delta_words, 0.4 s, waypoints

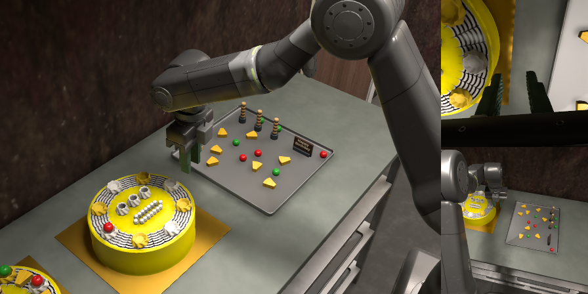R -41 694 774, 0 100 -1, 51 1 86, 28. Base. Camera 813, 2 64 77, 100 -3 0

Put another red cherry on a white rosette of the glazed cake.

R right 106 down 38 away 118 tipaway 0
